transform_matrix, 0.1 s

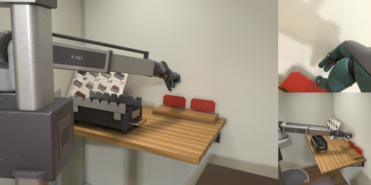R 762 -543 151, 44 -18 -88, 81 -34 48, 18, tips 15 31 122, 24 64 123, 7 64 123, -8 32 78, -18 32 71. Base. Camera -764 -462 427, 98 7 -20, 8 -100 3
matrix: 0.384 0.810 0.442 0.762 0.923 -0.339 -0.181 -0.543 0.004 0.478 -0.878 0.151; gripper: 0.018; thumb: 0.015 0.031 0.122; index: 0.024 0.064 0.123; middle: 0.007 0.064 0.123; ring: -0.008 0.032 0.078; little: -0.018 0.032 0.071
base: 0.000 0.000 0.000

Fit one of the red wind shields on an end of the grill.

matrix: 0.389 0.805 0.447 0.767 0.921 -0.341 -0.187 -0.554 0.001 0.485 -0.875 0.138; thumb: 0.015 0.031 0.121; ring: -0.008 0.031 0.078; little: -0.018 0.033 0.071
